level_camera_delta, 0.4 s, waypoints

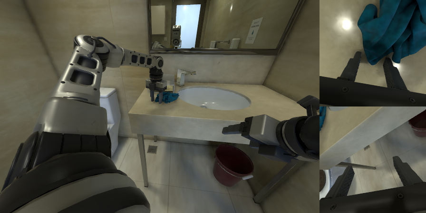R 238 240 231, -8 72 69, 90 35 -26, 78. L -19 293 575, 0 100 0, 85 0 -53, 45. Camera 1105, 0 50 86, 100 0 0

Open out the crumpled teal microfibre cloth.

R437506533555467494484 L500507500500500500460
